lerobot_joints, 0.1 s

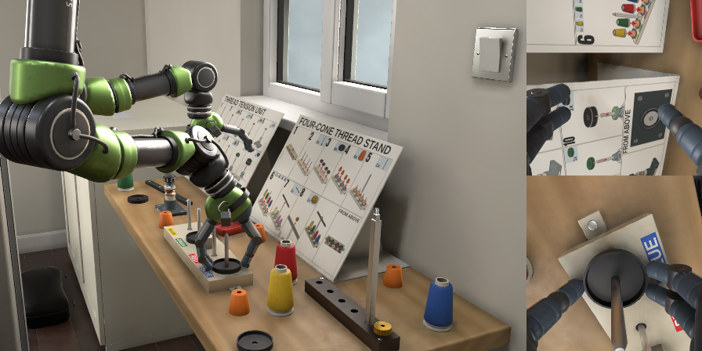R joints -41 -19 99 -36 -62 -112, 331 -76 42, -2 0 -100, -97 26 2, 56, tips 0 -36 144, 12 37 147, -12 36 147. L joints 15 -12 111 0 -99 -15, 462 300 152, 64 0 -76, -76 0 -64, 81, tips 0 50 146, 12 -48 147, -12 -48 147. Torso joints 726. Base. Camera 28 -1095 513, 33 90 -27, 94 -34 1
{"right_j1.pos": -41.0, "right_j2.pos": -18.6, "right_j3.pos": 99.1, "right_j4.pos": -36.1, "right_j5.pos": -61.8, "right_j6.pos": -112.0, "right_grip.pos": 44, "right_thumb_x.pos": 0.0, "right_thumb_y.pos": -36.2, "right_thumb_z.pos": 144.4, "right_index_x.pos": 11.5, "right_index_y.pos": 37.1, "right_index_z.pos": 146.8, "right_middle_x.pos": -11.5, "right_middle_y.pos": 36.3, "right_middle_z.pos": 146.6, "left_j1.pos": 15.2, "left_j2.pos": -12.1, "left_j3.pos": 110.9, "left_j4.pos": 0.0, "left_j5.pos": -98.6, "left_j6.pos": -15.3, "left_grip.pos": 64, "left_thumb_x.pos": 0.0, "left_thumb_y.pos": 49.9, "left_thumb_z.pos": 145.8, "left_index_x.pos": 11.5, "left_index_y.pos": -48.1, "left_index_z.pos": 147.0, "left_middle_x.pos": -11.5, "left_middle_y.pos": -48.1, "left_middle_z.pos": 147.0, "t1.pos": 726.2, "forward.pos": 0.0, "left.pos": 0.0, "turn_left.pos": 0.0}

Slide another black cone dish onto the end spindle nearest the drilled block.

{"right_j1.pos": -40.7, "right_j2.pos": -19.1, "right_j3.pos": 100.5, "right_j4.pos": -35.6, "right_j5.pos": -62.3, "right_j6.pos": -112.3, "right_grip.pos": 52, "right_thumb_x.pos": 0.0, "right_thumb_y.pos": -44.2, "right_thumb_z.pos": 145.3, "right_index_x.pos": 11.5, "right_index_y.pos": 43.1, "right_index_z.pos": 146.8, "right_middle_x.pos": -11.5, "right_middle_y.pos": 43.3, "right_middle_z.pos": 146.6, "left_j1.pos": 15.1, "left_j2.pos": -12.1, "left_j3.pos": 110.9, "left_j4.pos": 0.0, "left_j5.pos": -98.6, "left_j6.pos": -15.2, "left_grip.pos": 64, "left_thumb_x.pos": 0.0, "left_thumb_y.pos": 49.9, "left_thumb_z.pos": 146.1, "left_index_x.pos": 11.5, "left_index_y.pos": -48.5, "left_index_z.pos": 147.0, "left_middle_x.pos": -11.5, "left_middle_y.pos": -48.5, "left_middle_z.pos": 147.0, "t1.pos": 726.1, "forward.pos": 0.1, "left.pos": 0.0, "turn_left.pos": 0.0}
